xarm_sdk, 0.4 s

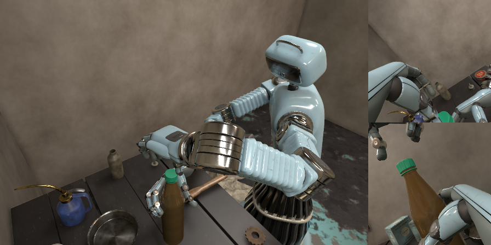R 437 515 163, -54 77 -34, 74 63 24, 95, tips 16 33 126, 25 144 128, 7 144 128, -12 145 122, -27 148 106. L 452 510 332, 2 -9 -100, -79 61 -7, 52, tips 16 -55 128, 25 -123 127, 6 -124 128, -11 -124 122, -28 -127 106. Camera 322 907 730, 20 -80 -56, -97 -24 1
right.set_servo_cartesian([436.7, 514.7, 162.8, 144.6, -65.7, 163.2])
right.set_gripper_position(744)
right.move_thumb(16.3, 33.4, 126.4)
right.move_index(24.7, 144.5, 127.5)
right.move_middle(6.6, 144.3, 127.7)
right.move_ring(-11.9, 145.3, 122.2)
right.move_little(-27.5, 147.9, 106.1)
left.set_servo_cartesian([451.9, 509.7, 332.4, -176.0, -3.4, -128.0])
left.set_gripper_position(412)
left.move_thumb(16.1, -54.8, 127.7)
left.move_index(24.5, -123.3, 127.4)
left.move_middle(6.0, -123.9, 127.6)
left.move_ring(-11.1, -124.4, 122.4)
left.move_little(-27.7, -126.9, 106.3)

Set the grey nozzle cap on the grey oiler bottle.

right.set_servo_cartesian([461.2, 489.5, 169.6, 144.6, -65.8, 163.2])
right.set_gripper_position(746)
right.move_index(24.8, 144.6, 127.6)
right.move_middle(6.5, 144.6, 127.7)
right.move_ring(-11.8, 145.5, 122.1)
right.move_little(-27.4, 147.8, 106.2)
left.set_servo_cartesian([450.4, 501.9, 328.7, -176.0, -3.4, -127.9])
left.set_gripper_position(408)
left.move_thumb(16.0, -55.1, 127.7)
left.move_index(24.6, -123.0, 127.4)
left.move_middle(5.9, -123.8, 127.7)
left.move_ring(-11.0, -124.9, 122.0)
left.move_little(-27.7, -126.7, 106.4)
